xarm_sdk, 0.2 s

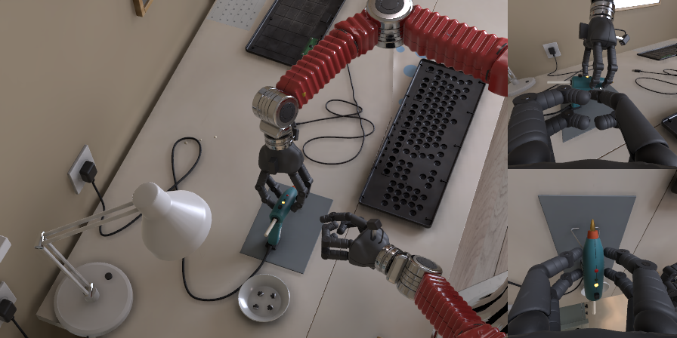R 577 -357 73, 9 38 -92, -74 65 19, 29, tips 19 -21 145, 18 24 146, -18 25 146, -18 -23 146. L 532 -253 113, 43 -89 -15, -90 -40 -18, 0, tips 0 0 147, 18 -11 108, -18 -11 108, -18 11 108. Camera 937 523 1671, -17 -52 -84, -92 39 -5
right.set_servo_cartesian([577.5, -356.8, 73.0, 168.1, 20.0, -135.4])
right.set_gripper_position(196)
right.move_thumb(19.3, -21.0, 145.5)
right.move_index(18.4, 24.0, 146.3)
right.move_middle(-18.4, 25.3, 146.2)
right.move_ring(-18.4, -23.0, 146.0)
left.set_servo_cartesian([532.0, -252.5, 113.5, -128.3, -76.4, -116.8])
left.set_gripper_position(0)
left.move_thumb(0.0, 0.0, 146.5)
left.move_index(18.4, -10.9, 108.4)
left.move_middle(-18.4, -10.8, 108.4)
left.move_ring(-18.4, 11.5, 108.5)

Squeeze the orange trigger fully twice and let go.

right.set_servo_cartesian([577.5, -356.9, 72.8, 168.1, 20.0, -135.3])
right.set_gripper_position(325)
right.move_thumb(18.3, -32.0, 146.5)
right.move_index(18.4, 32.4, 146.4)
right.move_middle(-18.4, 32.9, 146.2)
right.move_ring(-18.4, -33.0, 146.0)
left.set_servo_cartesian([531.8, -252.5, 113.6, -128.3, -76.4, -116.9])
left.move_index(18.4, -11.8, 108.3)
left.move_middle(-18.4, -10.7, 108.5)
left.move_ring(-18.4, 11.7, 108.5)
